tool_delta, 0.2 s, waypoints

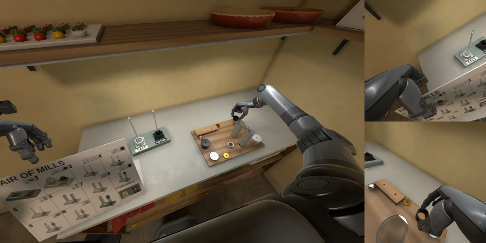R 357 562 567, -21 96 -20, -56 5 83, 15, tips 16 24 123, 25 68 125, 6 44 65, -13 42 57. L -447 341 190, 18 94 -30, 50 -35 -79, 59, tips 17 -9 124, 27 -85 125, 6 -85 125, -16 -85 121. Base. Head -16 47. Camera 678, 0 73 68, 100 0 0

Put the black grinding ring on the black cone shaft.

R575557489498501507485t502510498i499491497m500501499r500501499 L500500500500500500499t500500500i500500500m500500500r500500500 B500500500
